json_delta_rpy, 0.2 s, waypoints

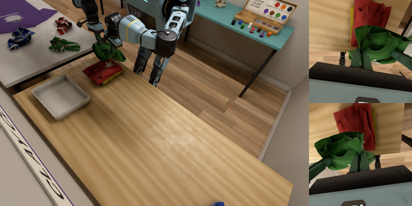R 398 -63 220, -1 21 -98, 1 -98 -21, 5. L 390 60 221, -1 -22 -98, 0 -98 22, 7. Base. Camera 892 818 844, -50 -38 -78, -69 72 10

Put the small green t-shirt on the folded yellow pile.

{"right": {"position": {"x": 3.4, "y": -1.5, "z": -26.1}, "rotation": {"roll": 0.0, "pitch": -0.1, "yaw": 0.3}, "grip": 0.00}, "left": {"position": {"x": 3.4, "y": -1.5, "z": -26.0}, "rotation": {"roll": 0.2, "pitch": -0.3, "yaw": 0.4}, "grip": 0.06}, "base": {"forward": -0.1, "left": 0.0, "turn_left": 0.0}}
